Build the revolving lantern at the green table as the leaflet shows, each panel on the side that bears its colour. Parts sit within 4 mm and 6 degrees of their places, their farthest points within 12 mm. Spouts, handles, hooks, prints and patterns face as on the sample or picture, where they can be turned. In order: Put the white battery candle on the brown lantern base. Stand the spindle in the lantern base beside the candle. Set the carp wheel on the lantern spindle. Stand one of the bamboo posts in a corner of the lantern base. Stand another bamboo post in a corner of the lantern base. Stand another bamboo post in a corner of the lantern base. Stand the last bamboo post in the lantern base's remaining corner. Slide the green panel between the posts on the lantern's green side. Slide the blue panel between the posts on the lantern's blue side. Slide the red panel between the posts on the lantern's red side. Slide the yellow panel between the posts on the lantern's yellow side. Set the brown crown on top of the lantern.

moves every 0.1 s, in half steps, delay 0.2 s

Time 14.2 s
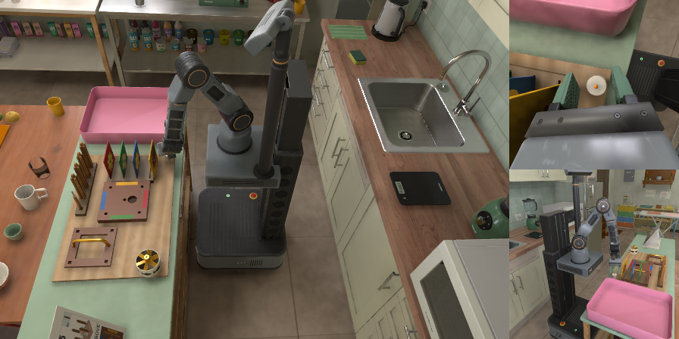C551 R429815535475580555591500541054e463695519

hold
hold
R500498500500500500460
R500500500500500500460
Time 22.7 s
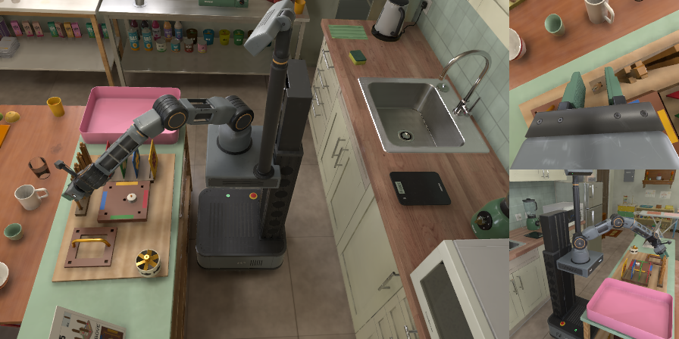C551 R351798459432573513519500598034e445726497

R500520500
R500506500
hold
R500500500500498500479
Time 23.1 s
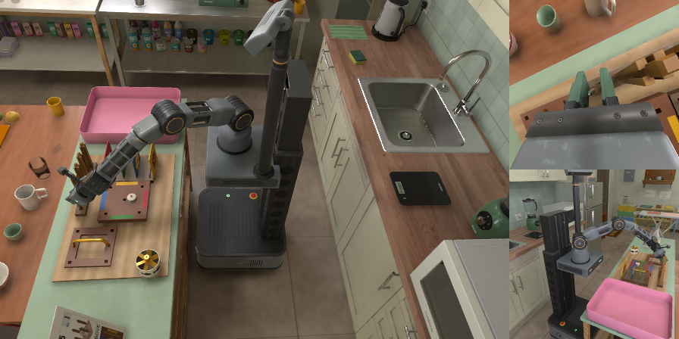C551 R351804459432573513519500598021e444729497

hold
hold
hold
hold
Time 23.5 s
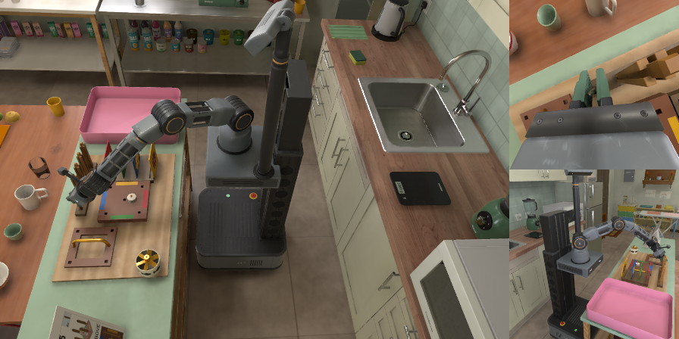C551 R351804459432572512518500598010e444729497

hold
R500482500
R502462501
R514446503500498500500
R528444506500494500500
